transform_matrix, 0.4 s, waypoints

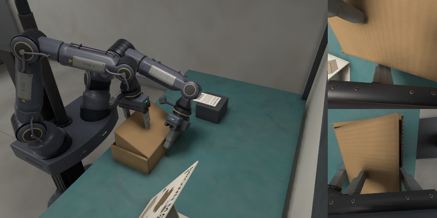R 450 -6 119, 9 0 -100, -100 0 -9, 75. L 573 -3 54, -16 -56 -81, 0 82 -57, 0. Base. Camera 919 -594 724, -41 69 -59, 87 49 -4
right matrix: -0.001 -0.996 0.090 0.450 -1.000 0.002 0.002 -0.006 -0.002 -0.090 -0.996 0.119; gripper: 0.075
left matrix: -0.986 0.004 -0.164 0.573 0.097 0.819 -0.565 -0.003 0.132 -0.573 -0.809 0.054; gripper: 0.000
base: 0.000 0.000 0.000

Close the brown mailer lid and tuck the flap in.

right matrix: -0.001 -0.974 0.228 0.445 -1.000 0.001 -0.001 -0.007 0.000 -0.228 -0.974 0.104
left matrix: -0.985 0.004 -0.174 0.571 0.103 0.819 -0.564 -0.002 0.140 -0.573 -0.807 0.053
base: -0.001 0.000 0.000
